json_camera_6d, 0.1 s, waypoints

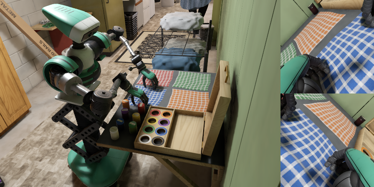R -4 59 1412, 11 82 56, 99 -4 -14, 60, tips 15 9 124, 21 84 125, 4 85 126, -13 85 122, -28 87 109. L 68 -47 1563, 9 85 52, -82 -23 52, 60, tips 15 -9 124, 21 -84 126, 4 -84 126, -13 -85 122, -27 -87 109. Base. Camera 837, -8 -83 -55
{"right": {"position": [-0.004, 0.059, 1.412], "rotation": [0.096, -0.571, 0.815, 0.989, -0.036, -0.142], "gripper": 0.060, "thumb": [0.015, 0.009, 0.124], "index": [0.021, 0.084, 0.125], "middle": [0.004, 0.085, 0.126], "ring": [-0.013, 0.085, 0.122], "little": [-0.028, 0.087, 0.109]}, "left": {"position": [0.068, -0.047, 1.563], "rotation": [-0.563, 0.479, -0.673, -0.821, -0.231, 0.522], "gripper": 0.060, "thumb": [0.015, -0.009, 0.124], "index": [0.021, -0.084, 0.126], "middle": [0.004, -0.084, 0.126], "ring": [-0.013, -0.085, 0.122], "little": [-0.027, -0.087, 0.109]}, "base": [0.000, 0.000, 0.000]}

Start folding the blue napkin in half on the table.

{"right": {"position": [-0.005, 0.064, 1.415], "rotation": [0.099, -0.574, 0.813, 0.989, -0.031, -0.142], "gripper": 0.060, "thumb": [0.015, 0.010, 0.125], "index": [0.021, 0.084, 0.125], "middle": [0.004, 0.085, 0.126], "ring": [-0.013, 0.084, 0.122], "little": [-0.028, 0.087, 0.109]}, "left": {"position": [0.069, -0.044, 1.565], "rotation": [-0.563, 0.479, -0.674, -0.821, -0.231, 0.522], "gripper": 0.060, "thumb": [0.015, -0.010, 0.124], "index": [0.021, -0.083, 0.126], "middle": [0.004, -0.084, 0.126], "ring": [-0.013, -0.084, 0.122], "little": [-0.028, -0.086, 0.110]}, "base": [0.000, 0.000, 0.001]}
